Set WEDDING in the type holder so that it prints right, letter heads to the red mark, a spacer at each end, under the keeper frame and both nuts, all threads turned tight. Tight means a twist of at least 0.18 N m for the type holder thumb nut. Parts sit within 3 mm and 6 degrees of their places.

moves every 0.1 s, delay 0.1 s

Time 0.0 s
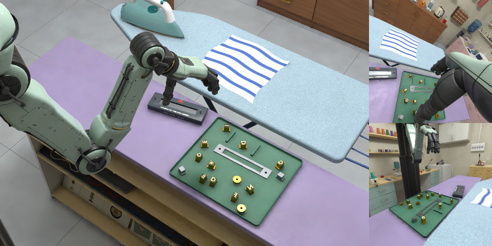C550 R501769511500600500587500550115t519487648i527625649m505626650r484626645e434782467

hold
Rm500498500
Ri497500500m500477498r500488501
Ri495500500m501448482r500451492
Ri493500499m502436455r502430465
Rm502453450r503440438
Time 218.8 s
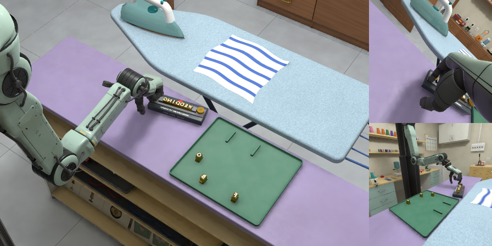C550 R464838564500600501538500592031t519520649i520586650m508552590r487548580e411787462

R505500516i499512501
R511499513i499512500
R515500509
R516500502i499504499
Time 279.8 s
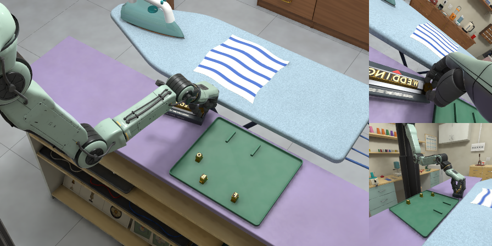C550 R512839556502600503571496570013t512540647i532573650m507571649r486550568e429782472

R500499501500517501500m500486493
R501499500500511500500t515531488i495485494
Rt514530488
hold
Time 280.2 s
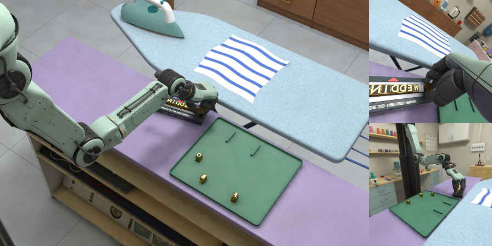C550 R512839556502600503583497556014t515540648i532572649m508573649r486552567e427782473

hold
Rt511522493i497490496m500489495
Rt503506499i499497499m500497499
Rt499500500i500501500m500501500
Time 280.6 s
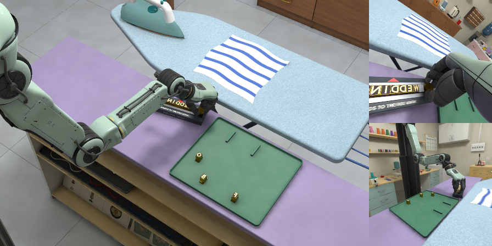C550 R512839557502600503583497556015t516539648i532573650m508573650r486552567e428782473

Rt499500500
Rt500500499m500501500
Ri500500499m500501500
Rt500498499i500502499m500503500
Rt502493500i499507500m500507500r500498504
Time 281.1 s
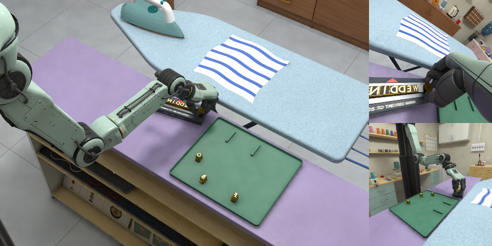C550 R512839556502600503583497555020t515536648i532575650m508575650r486552567e428782473

Rt504491501i499510500m500508500r500499506
Rt504494501i499506501r500499506
Rt502498501r500499506
Rr500499505
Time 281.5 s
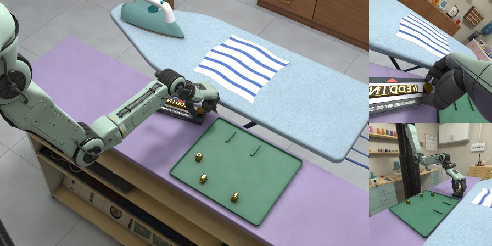C550 R512838556502600503583497555036t519528648i531584650m508583650r487551574e428782473

R499500500500497500500r500498505
R499500500499488500500t501501500
R500500500499479499500
R501500500500474499500
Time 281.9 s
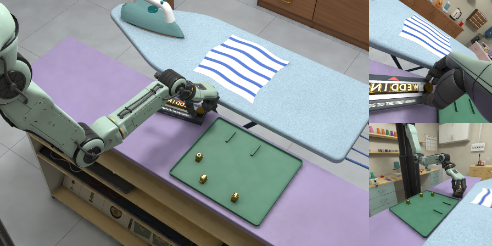C550 R512839556502600502576497565035t519529649i531583650m508583650r487548579e429782473

R501501499500473500500
R500500500500473500500
R500500500500473499500
R500500500500471499500
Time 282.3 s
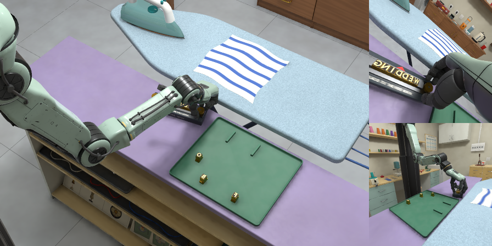C550 R512839556502600503543496590035t519529649i531583650m508583650r487548579e435780473

R500500500500474500500
R500499500500485501500
hold
hold
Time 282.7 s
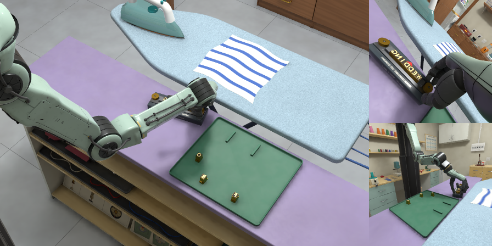C550 R512839556502600503514497599035t519529649i531583650m508583650r487548579e441777475

Rt500503500i500496500m501498500
Rt500506500i500493500m501494500
Rt500509500i500490500m500491500
Rt500511500m500490500
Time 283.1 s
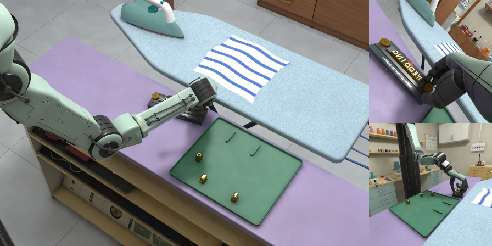C550 R512838556502600503515497599027t520533649i531578650m509579650r487548579e441777475

Rt500506500i500498500m500495500
Rt500502499i499496499m500499500
Rt501517494i498488496m499493496r500500498
Rt503531488i497481494m499486493r500500496
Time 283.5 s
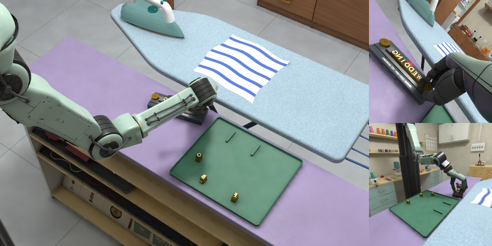C550 R512838556502600503515497599019t519537649i531576651m508574650r487548579e441777475

R500501500500502500500t505539483i497477492m499482491
R500500500500509500500i497478492r500500496
R499500500500515500500t505539483i496478491r500500497
R499500500500518500500r500500497
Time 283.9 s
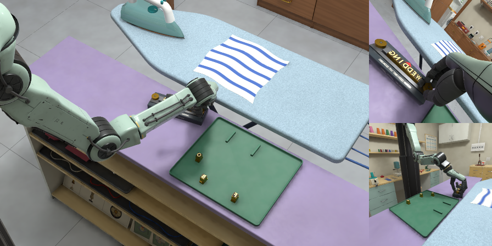C550 R512839556502600503527496596015t517538648i532573650m508573649r487548574e438778474

R499500500500518500500t507537484i496480492r500501497
R500500500500518500500
R501500500500518500500t511535485i497482493r500501497
R501500499500518500500t513535486i497484494r500501497
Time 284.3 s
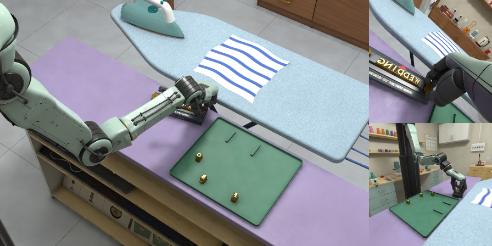C550 R512839556502600503552497585015t513539648i532571650m509574649r487549571e433781472

R500500499500519501500t514534486m498482492
R500500500500519501500t514533487i496484494m499484493r500501498
R500500501500518500500t514531488m499487494r500502499
R500499501500518500500t515531488
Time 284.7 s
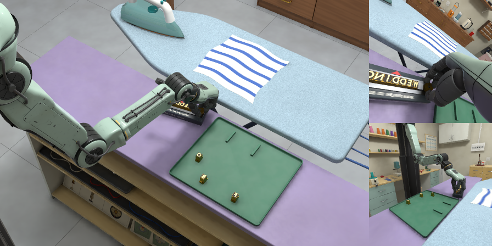C550 R512839556501600503574497567013t513540648i533572650m508572649r487551568e429782473

R500499501500516500500t516530488
R501500500500510499500t513530488
Ri496485494
R501500499500501500500
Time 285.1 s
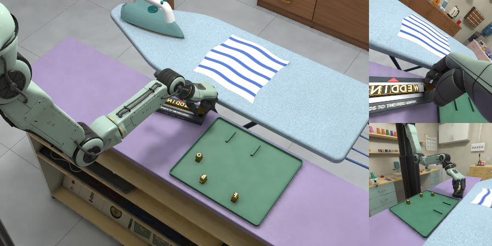C550 R512839557502600503583497556014t516540648i532571650m507573649r487552567e427782473

hold
Rt509520493i497490496m500490496
Rt502505499i499498499m500498499
Rt500499500i500501500m500501500
hold
Rt501500500i500501500
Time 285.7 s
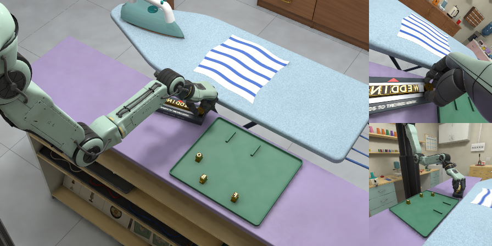C550 R512839556502600503583497555018t515537648i533573650m507575649r487552567e427782473

Rt501500500m500501500
Rt501497500i500503500m500504500
Rt502493500i499508500m500508500r500498504
Rt503491500i499510499m501508500r500497507
Rt503494500i498507499r500497508
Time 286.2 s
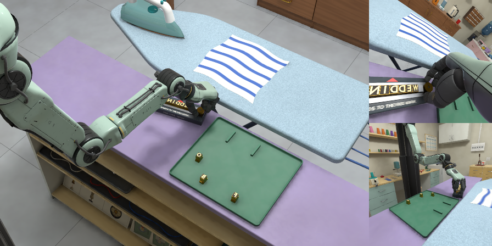C550 R512839556502600503583497555031t517531648i532581650m507582649r487550571e427782473

Rt502498500i499502500m501501500r500499507
Rr500500505
R500500500500497500500r500500503
R500500500500487500500r500500502
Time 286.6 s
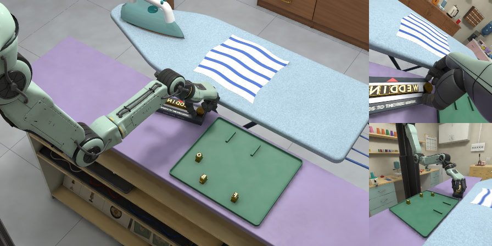C550 R512839556502600503582497557035t519529648i531583650m508583649r487549579e428782473

R500500500500478500500
R500499500500474499500
R501500500500473499500
R500500500499473500500
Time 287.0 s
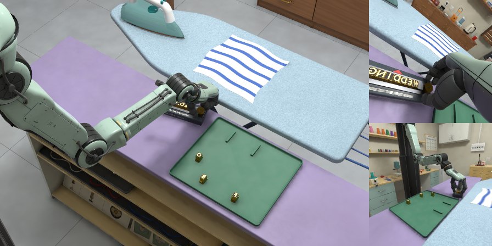C550 R512839556502600503556496583035t519529648i531583650m508583649r487549580e432781472

R500500500499472500500i499500500
R500500500500471500500
R500500500500475500500
R500499500500486500500
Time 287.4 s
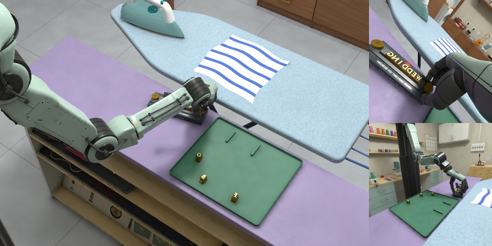C550 R512839556502600503518497598035t519529648i530583650m508583649r487549580e440777475

hold
hold
Rt500502500i500498500m500498500
Rt500505500i500494500m500495500
